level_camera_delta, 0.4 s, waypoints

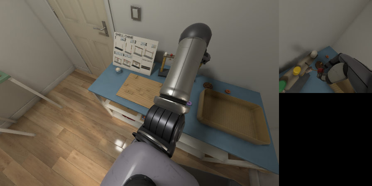R 443 460 553, 11 96 26, 97 -4 -25, 5, tips 14 26 105, 13 50 106, 6 37 58, -9 35 51. Base. Head -55 58. Camera 1490, 0 85 53, 100 0 0

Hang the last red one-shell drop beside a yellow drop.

R506503527500499500495t500507498i501493498m500500500r500500501 B500500500
